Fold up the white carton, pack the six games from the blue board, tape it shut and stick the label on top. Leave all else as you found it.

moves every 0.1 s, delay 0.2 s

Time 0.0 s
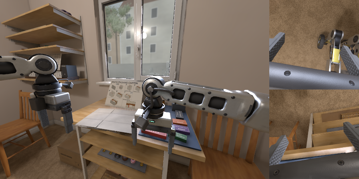C513 R513567314500600500404500529110e575523279 L429551319500600500596500471110e383508265 E517513

hold
E493510
E475535
E453565
E438585
E437585
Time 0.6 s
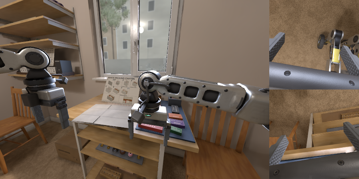C522 R502562316500600500401500517110e568518288 L418546310500600500599500483110e379504251 E510522

E453564
hold
hold
hold
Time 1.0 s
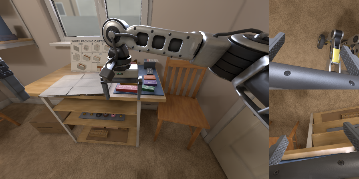C538 R484556317500600500400500498110e554512303 L403540295500600500600500502110e376498229 E498537

hold
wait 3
B500500503
B500500510
B500500520
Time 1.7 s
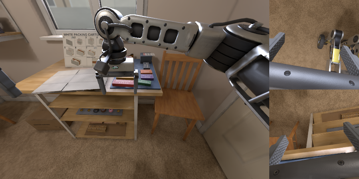C538 R484556317500600500400500497110e554512303 L403540295500600500600500503110e376497229 E498538

B500500530
R499500500 L499500499 B500500539
B500500548
B500500556
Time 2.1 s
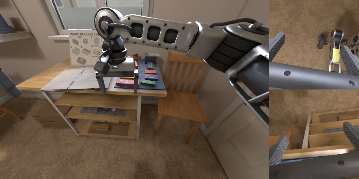C538 R484556317500600500400500497110e552512304 L402540295500600500600500503110e376498227 E498538

B500500562
B500500568
B500500573
R499500499 B500500577
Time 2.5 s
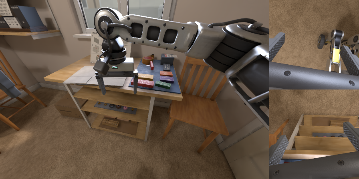C538 R484556317500600500400500497110e551512305 L402540294500600500600500503110e376498225 E498538

L500500499 B500500578
B500500579
B500500579
B500500577
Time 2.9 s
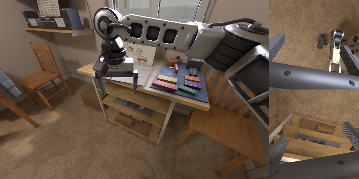C538 R483556317500600500400500497110e553512303 L402540294500600500600500503110e376498228 E498538

B500500574
B500500570
B500500565
B500500558
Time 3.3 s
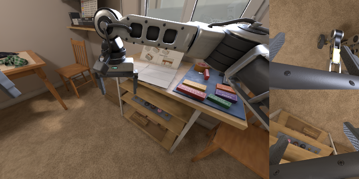C538 R483556317500600500400500497110e551512305 L402540294500600500600500503110e376498225 E498538

L500500501 B500500551
R501500501 B500500543
B500500534
B500500524
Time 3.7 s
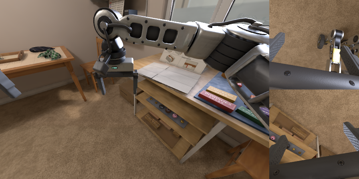C538 R484556317500600500400500497110e554512303 L402540294500600500600500503110e376498229 E498538

B500500514
R501500500 L501500501
B505500500
B513500499
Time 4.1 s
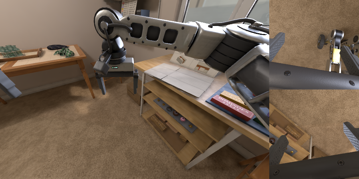C538 R484556317500600500400500497110e554512303 L402540295500600500600500503110e376498229 E498538

B521500500
B528500500
B536500500
B543500500
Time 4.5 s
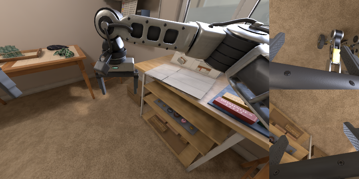C538 R484556317500600500400500497110e554512303 L402540295500600500600500503110e376498229 E498538

B548500500
B553500500
B558500500
B563500500
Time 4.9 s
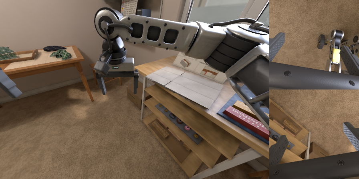C538 R484556317500600500400500497110e554512303 L402540295500600500600500503110e376498229 E498538

B566500500
B568500500
B569500500
B570500500
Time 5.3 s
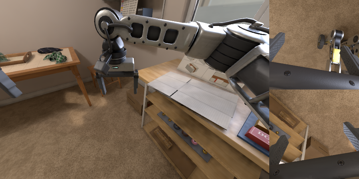C538 R484556317500600500400500497110e554512307 L402540295500600500600500503110e376498233 E498538

B570500500
B569500500
B567500500
B564500500
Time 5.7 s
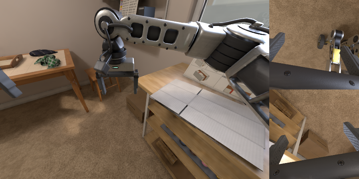C538 R484556317500600500400500497110e554512307 L402540295500600500600500503110e376497232 E498538

B560500500
B556500500
B550500500
B544500500
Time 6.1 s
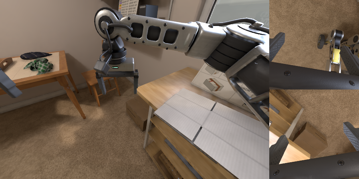C538 R484556317500600500400500497110e554512303 L402540295500600500600500503110e376497229 E498538

B538500500
B532500500
B524500500
B516500500
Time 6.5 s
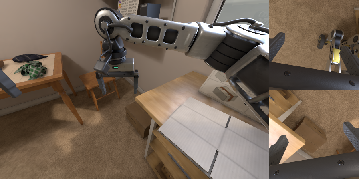C538 R484556317500600500400500497110e554512305 L402540295500600500600500503110e376497230 E498538

B509500500
B503500497
B500500488
B499500475
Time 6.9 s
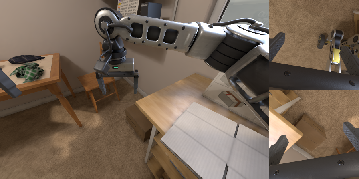C538 R484556317500600500400500497110e554512303 L402540295500600500600500503110e376497229 E498538

R501500500 L501500501 B500500463
B500500452
B500500442
R501500500 B500500434
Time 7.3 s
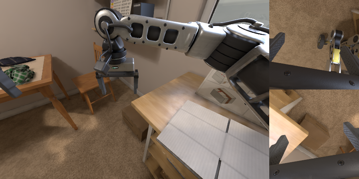C538 R484556317500600500400500497110e556512302 L403540295500600500600500503110e376497232 E498538

B501500429
L501500501 B501500426
B500500426
B500500427
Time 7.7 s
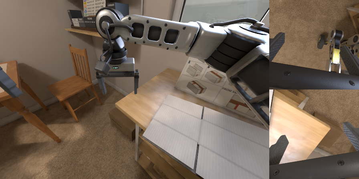C538 R484556317500600500400500497110e554512303 L403540295500600500600500503110e376497229 E498538

R500500500 B500500430
B500500436
B500500445
L499500499 B500500455
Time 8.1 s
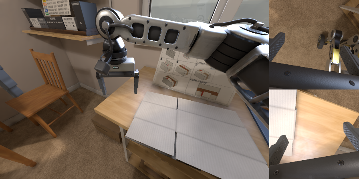C538 R484556317500600500400500497110e554512303 L403540295500600500600500503110e376497229 E498538

R499500500 B500500466
B500500478
B500500490
R499500500 L499500499
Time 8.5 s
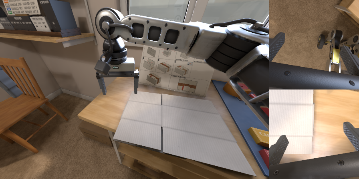C538 R484556317500600500400500497110e554512303 L403540295500600500600500503110e376497229 E498538

hold
hold
hold
E499500
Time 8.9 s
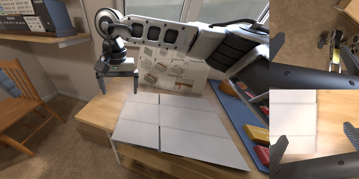C538 R484556317500600500400500497110e554512303 L402540295500600500600500503110e376497229 E498538

E484500
E456500
E422500
E396500
E384500
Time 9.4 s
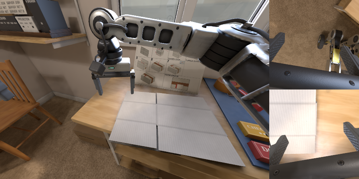C538 R470556314500600500402500482110e542512311 L393540279500600500598500518110e377497210 E489538

E391500
E416500
hold
hold
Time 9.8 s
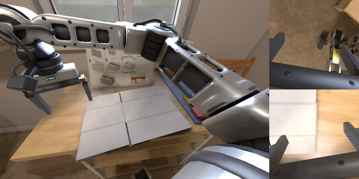C538 R434556292500600500420500439110e499512321 L381540226500600500580500561110e398497157 E463538

hold
hold
hold
hold
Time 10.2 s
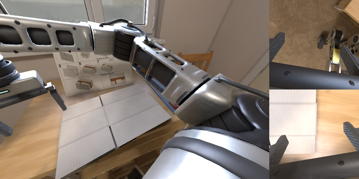C538 R429556287500600500425500434110e492512321 L381540218500600500575500566110e403497150 E458538

hold
R507500504499508500496 L501506503502507501493
R516501508499516499491 L502511507504514502487
R521501511498522499500 L502515509506518503500
R524501513498526499496 L502517509507520504493
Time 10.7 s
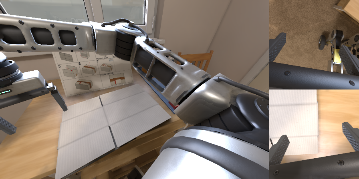C538 R434556289501600499416500446101e495512324 L382543219498600504583499556097e402500149 E458538

R527501515498529498500 L503520510507523504500
R530502516498531498496 L503521512508525504494
R531502517498533498500 L503522513509526504500
R532501517497535498496 L504522513509527505493
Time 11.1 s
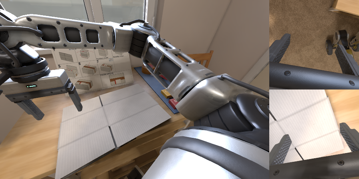C538 R446557296501600495401500489093e507512331 L383552224496598517597500523084e399513146 E458538

R533501517497536498500e541498513 L505522514509528505500
R534502518497537497495 L506522515508528505494
R534502519497537497500 L506521515508527505500
R533502518497536498496 L507519516508526504493
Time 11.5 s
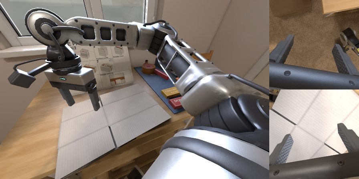C538 R459557302500600491407503536084e524512337 L385560230499595530599506486071e396533146 E458538

R532503518498535498500 L508516516508524504500
R531503518498534498500 L508514517507521504496
R530504518497534498500 L509512519504519503500e495504507
R530505518497534498500 L510510520501517503500e490509517
